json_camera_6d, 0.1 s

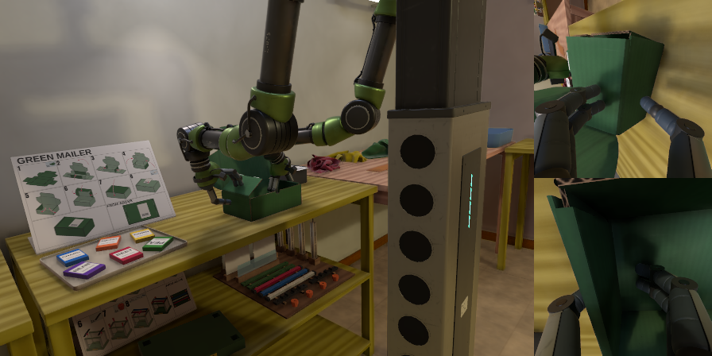R 61 72 1316, 10 96 25, -74 24 -64, 34, tips 0 -26 145, 12 25 146, -12 25 147. L -115 48 1156, 59 49 64, -43 86 -26, 51, tips 0 33 145, 12 -39 147, -12 -32 146. Base. Camera 373, -7 -98 -21
{"right": {"position": [0.061, 0.072, 1.316], "rotation": [0.670, 0.120, -0.732, -0.736, 0.235, -0.635], "gripper": 0.034, "thumb": [0.000, -0.026, 0.145], "index": [0.012, 0.025, 0.146], "middle": [-0.012, 0.025, 0.147]}, "left": {"position": [-0.115, 0.048, 1.156], "rotation": [0.682, 0.117, -0.722, -0.427, 0.865, -0.264], "gripper": 0.051, "thumb": [0.000, 0.033, 0.145], "index": [0.012, -0.039, 0.147], "middle": [-0.012, -0.032, 0.146]}, "base": [0.000, 0.000, 0.000]}

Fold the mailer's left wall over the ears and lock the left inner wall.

{"right": {"position": [0.061, 0.079, 1.316], "rotation": [0.671, 0.116, -0.733, -0.734, 0.243, -0.634], "gripper": 0.039, "thumb": [0.000, -0.021, 0.145], "index": [0.012, 0.036, 0.149], "middle": [-0.012, 0.035, 0.149]}, "left": {"position": [-0.100, 0.053, 1.172], "rotation": [0.681, 0.125, -0.721, -0.512, 0.786, -0.347], "gripper": 0.049, "thumb": [0.000, 0.033, 0.145], "index": [0.012, -0.036, 0.147], "middle": [-0.012, -0.033, 0.146]}, "base": [0.000, 0.000, 0.000]}
